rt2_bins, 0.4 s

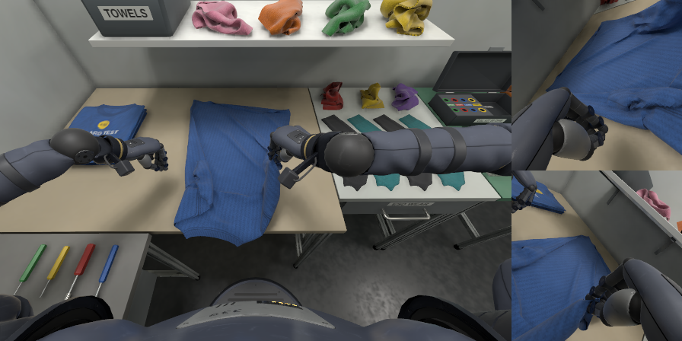R 453 -53 195, 24 16 -96, 81 52 29, 0, tips 14 42 125, 23 54 127, 3 50 125, -13 47 122, -28 49 109. L 480 286 116, 4 -2 -100, -85 52 -5, 0, tips 14 -44 122, 22 -52 126, 3 -50 125, -13 -51 121, -28 -53 109. Base. Head 0 54. Camera 123 0 598, 58 0 -81, 0 -100 0

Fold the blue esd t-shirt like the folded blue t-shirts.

0 130 157 122 126 130 142 255 128 128 128 128 128 128 128 128 128 128 128 128 128 128 128 163 157 127 128 127 151 255 128 128 128 128 128 128 128 128 128 128 128 128 128 128 128 128 128 128 128 128
